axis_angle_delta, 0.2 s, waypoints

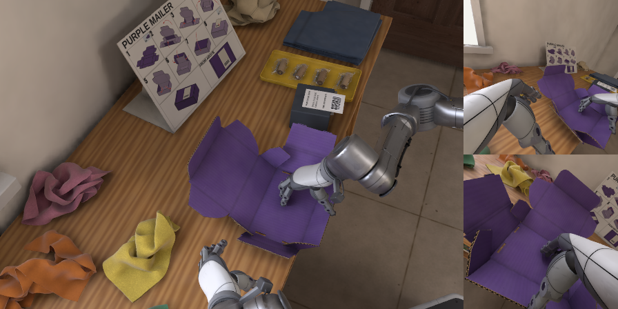R 608 9 814, -17 0 -98, 98 -2 -18, 104, tips 9 -10 133, 25 113 135, 6 113 135, -11 113 132. L 661 277 929, -20 -68 -71, -96 28 0, 104, tips 9 10 133, 25 -112 135, 7 -112 136, -11 -113 132. Base. Camera 473 695 1832, 29 -57 -77, -90 -44 -1

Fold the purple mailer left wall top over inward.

right position: -0.1 0.0 0.0; rotation: 0.02 0.78 0.63 0.6; gripper: 10.3; thumb: 0.1 0.0 0.0; middle: 0.0 0.1 0.0; ring: 0.0 0.0 0.0
left position: 0.0 0.0 0.0; rotation: -0.48 -0.88 -0.03 0.1; index: 0.1 0.0 0.0; middle: 0.0 0.0 0.0; ring: 0.0 0.0 0.0
base: 0.1 0.0 -0.1
